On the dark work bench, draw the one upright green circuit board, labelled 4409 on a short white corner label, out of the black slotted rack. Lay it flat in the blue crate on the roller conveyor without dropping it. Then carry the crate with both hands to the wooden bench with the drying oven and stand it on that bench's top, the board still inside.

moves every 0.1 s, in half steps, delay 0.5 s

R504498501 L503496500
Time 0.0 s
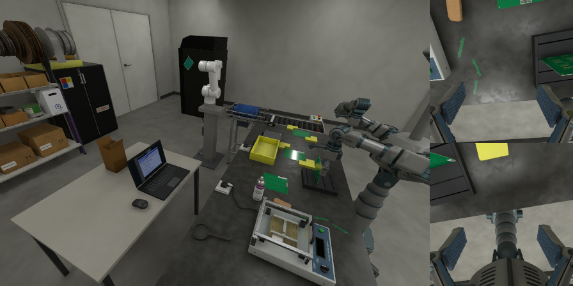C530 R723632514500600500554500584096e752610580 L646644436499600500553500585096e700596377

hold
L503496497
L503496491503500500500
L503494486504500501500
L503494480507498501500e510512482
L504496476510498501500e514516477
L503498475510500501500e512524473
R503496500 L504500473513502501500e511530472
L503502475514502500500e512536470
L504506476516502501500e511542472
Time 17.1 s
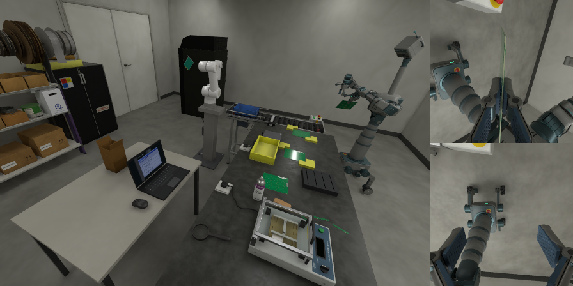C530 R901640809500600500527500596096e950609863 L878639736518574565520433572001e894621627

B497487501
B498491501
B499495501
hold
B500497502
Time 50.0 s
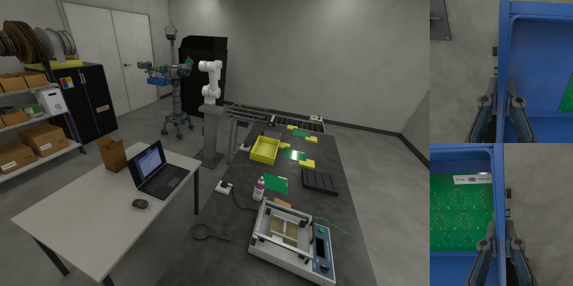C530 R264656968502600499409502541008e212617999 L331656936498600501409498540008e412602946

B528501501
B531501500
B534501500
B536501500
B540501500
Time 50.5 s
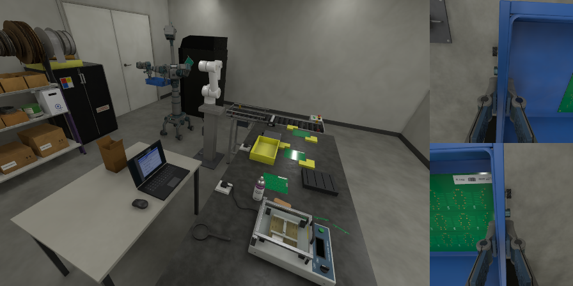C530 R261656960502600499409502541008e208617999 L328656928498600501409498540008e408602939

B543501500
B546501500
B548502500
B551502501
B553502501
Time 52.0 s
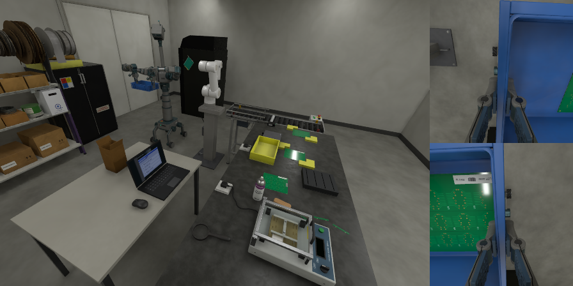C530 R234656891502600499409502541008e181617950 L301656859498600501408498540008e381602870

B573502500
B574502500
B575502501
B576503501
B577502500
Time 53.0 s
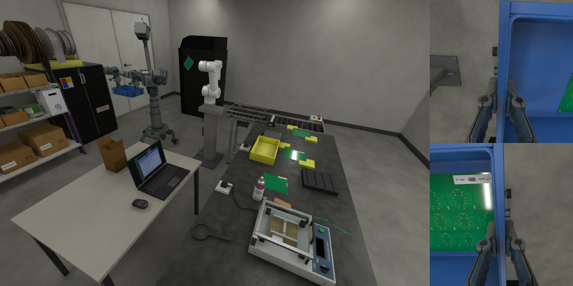C530 R206656818502600499409502540008e153617877 L273656786498600501408498540008e354602797

B575502500
B575502501
B575502501
B574503500
B572503500
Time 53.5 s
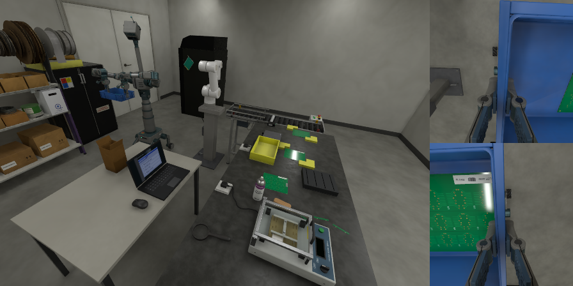C530 R191656779502600499409502540008e138617838 L259656747498600501408498540008e339602758

B571502500
B570502501
B568502501
B566502500
B565502500
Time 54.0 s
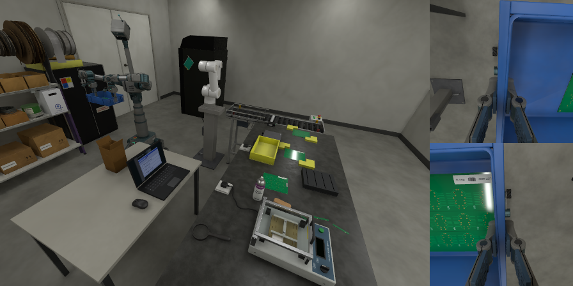C530 R177656740502600499408502540008e123617799 L244657709498600501408498540008e324602720

B563502500
B561502501
B559502501
B557502500
B554502500
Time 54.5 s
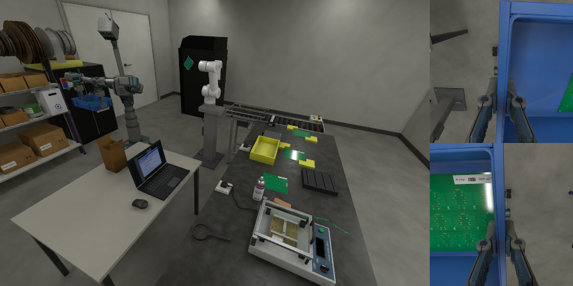C530 R163657705502600499408502540008e110617764 L231657673498600501408498539008e311602685

B551501500
B548501500
B546501501
B543502501
B540502500
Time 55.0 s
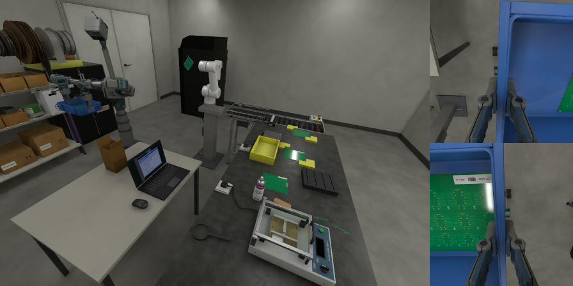C530 R152656674502600499408502540008e098617733 L219657642498600501408498539008e300602655

B538501500
B535501500
B531501500
B527501500
B524500500
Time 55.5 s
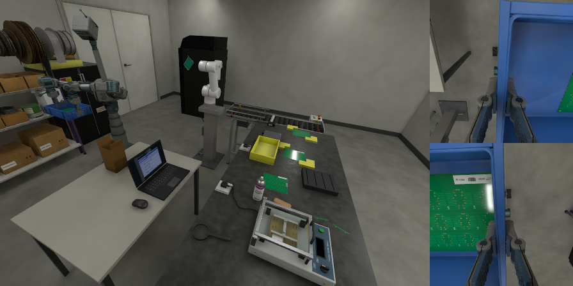C530 R143656650502600499408502540008e089617708 L210657618498600501408498539008e291602630

B521500500
B518501500
B515501500
B511500500
B508500500
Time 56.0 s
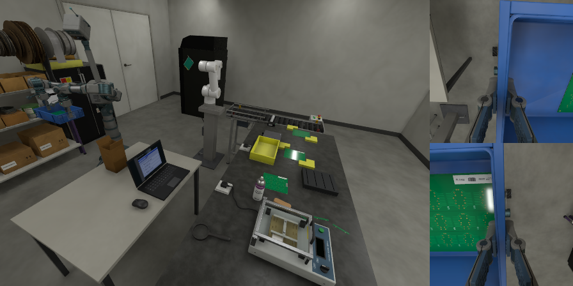C530 R136657632502600499408502540008e083617691 L204657601498600501408498539008e284602613

hold
hold
hold
hold
hold
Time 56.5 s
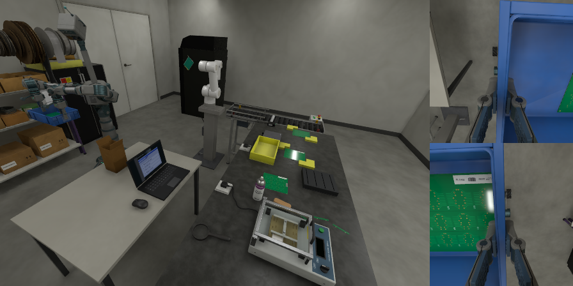C530 R133657624502600499408502540008e079617683 L200657592498600501408498539008e281602605

hold
R500498503500500500500 L501498501500500500500 B501500500
B503500500
B506500500
L501496501 B510501500
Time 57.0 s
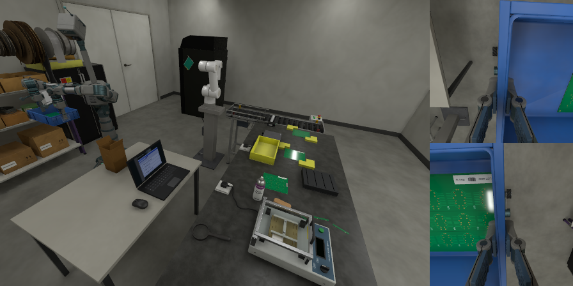C530 R133656623502600499408502540008e079617682 L200656592498600501408498539008e280602604

R500496500 B514501500
B518501500
B521501499
B525502499
B528502500
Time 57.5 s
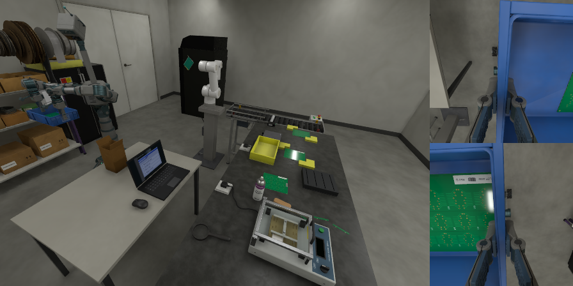C530 R132657622502600499408503540008e078617681 L200657591497600501408497539008e280602603

B532502500
R501494501 B535502499
B538502499
B541502499
L500494503 B544502499
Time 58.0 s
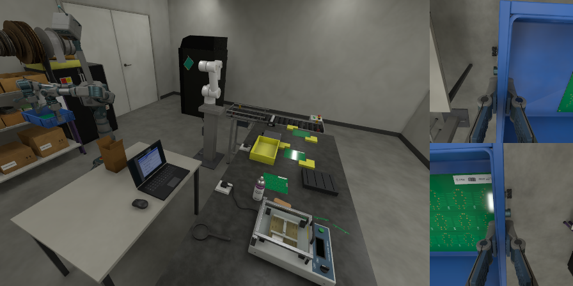C530 R129657613503600499408503540008e075617671 L196657581497600501408497539008e277603593

B547503500
B550503500
B553503499
B556503499
L501496501 B558503499
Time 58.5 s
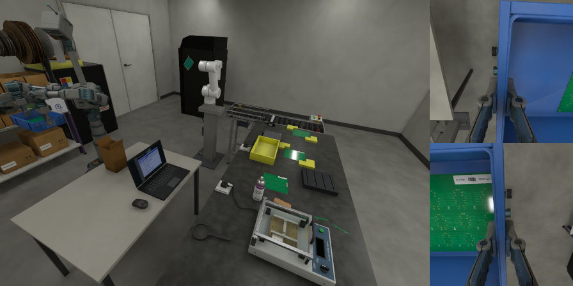C530 R122656594502600499409503540008e069617653 L190657563497600501408497539008e270603574

B560503499
B563504499
B565504499
B566504499
B568504499
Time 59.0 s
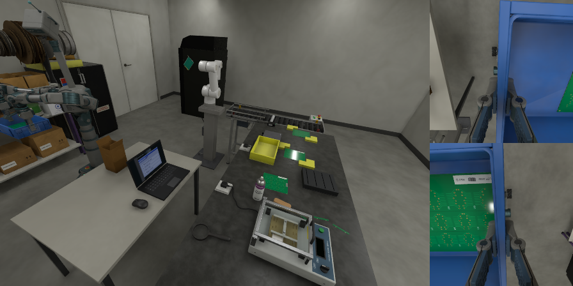C530 R113656568503600499409503541008e059617627 L180656537497600501408497540008e260602548

B570504499
B571504499
B572504499
B574504498
B575504498
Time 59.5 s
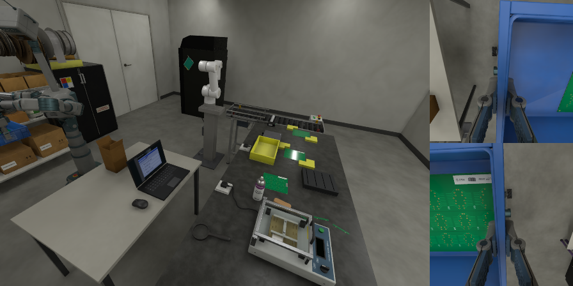C530 R101656536503600499409503541008e048617595 L168656504497600501408497540008e249602515

B575504499
B575504499
B576504499
B577504499
B577504499
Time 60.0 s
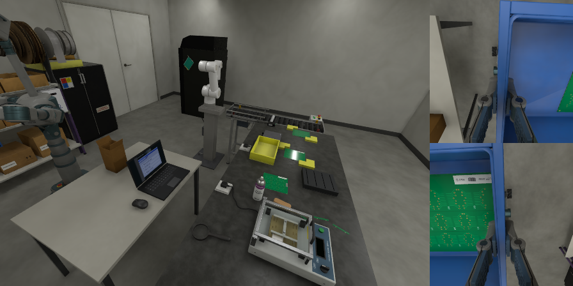C530 R087656500503600499409503541008e034617559 L154656467497600501409497540008e235602478

B576505499
B576505499
L503496503499500499500 B575504498
B575504498
B574504499
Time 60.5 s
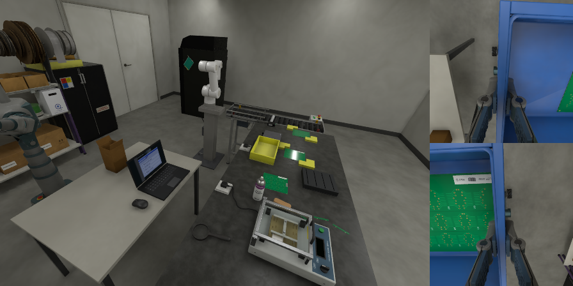C530 R072656461503600499409503542008e020617521 L139656429497600501409497541008e220602439

B573504499
B572504499
B571504499
B569504499
B567504499
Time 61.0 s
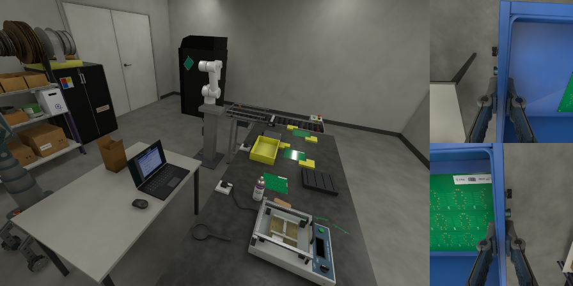C530 R058656423502600499409503542008e005617483 L124657390497600501409497541008e205602400

B565504499
R501494504 B563504499
B561503499
B559503499
B557503499
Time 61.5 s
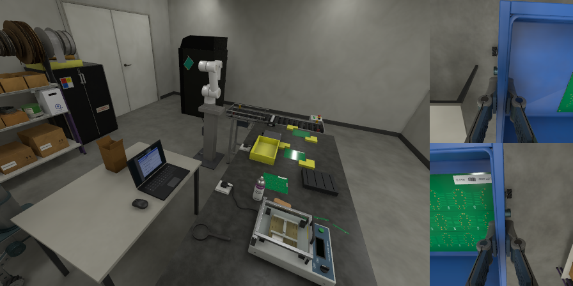C530 R043657386503600499410503543008e000617447 L110657353497600501409497542008e191602363

B554503499
B551503499
B549503499
B546503499
B543503500
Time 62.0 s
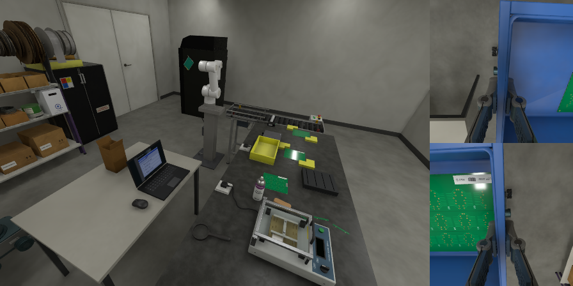C530 R031656355502600499410503543008e000617416 L097657321497600501409497542008e178602331

B540502500
B536502499
B533502499
L500494506497500497500 B530502500
B526501500
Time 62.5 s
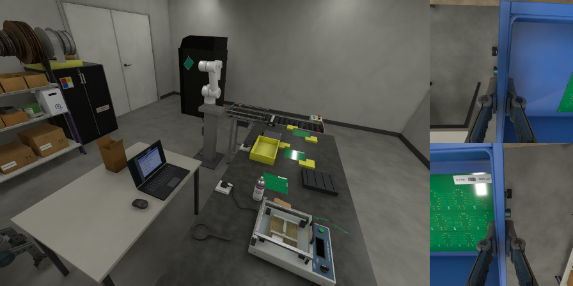C530 R021656329502600499410503543008e000617390 L087657296497600501409497542008e168602305

R501496504501498501500 B523501499
B519501499
R501494504 L501496504 B516501500
B512501500
B508501500
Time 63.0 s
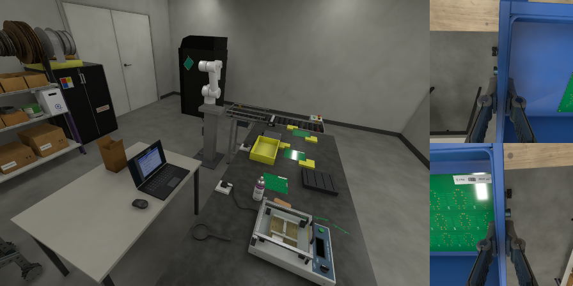C530 R014656311502600499410503543008e000617372 L080656278497600501410497542008e161602287

B505500500
hold
hold
hold
hold
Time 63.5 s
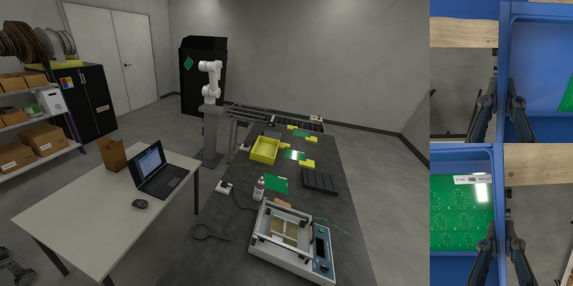C530 R010656302502600499410503543008e000617363 L076657268497600501410497542008e157602277

L501496501
hold
hold
hold
B500503500
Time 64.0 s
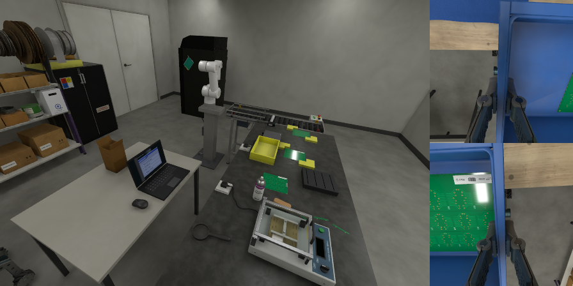C530 R009656301502600499410503543008e000617362 L075656267497600501410497543008e156602276

B501508500
B502515500
B502522500
B503530500
B504536500
B504541501
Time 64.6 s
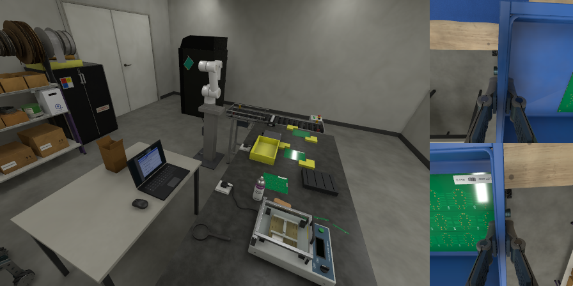C530 R009656301503600498410503543008e000617362 L075656267498600501410497543008e157602276

B505546501
B505552500
B506556500
B506560501
B507564501
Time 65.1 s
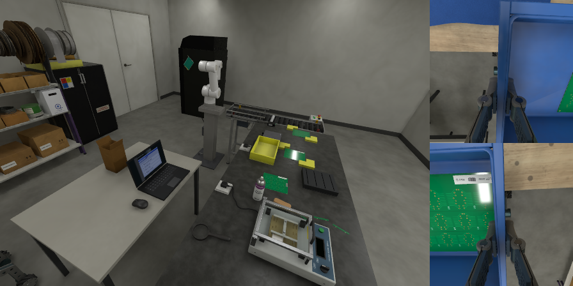C530 R023656293503600498410503543008e000616354 L089656260497600501410497543008e169603269

B507568501
B507570501
B507571500
B507572500
B507572501
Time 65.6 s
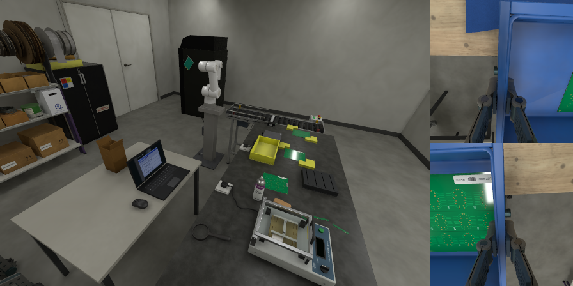C530 R049656278503600499410503543008e000617339 L115656244498600501409497542008e194603255

B507571501
B507570501
B507569501
B507567501
B507564500
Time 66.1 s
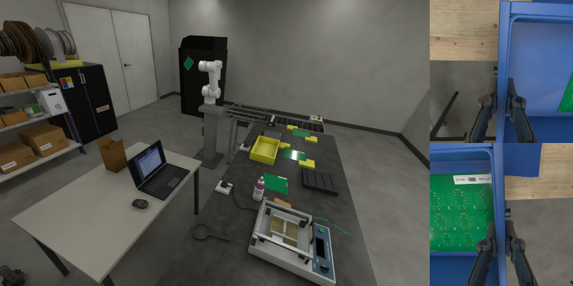C530 R083656258502600499410503543008e028617320 L149656225497600501409497542008e227603236

B506560500
B505555501
B505550501
B505545500
B504539500
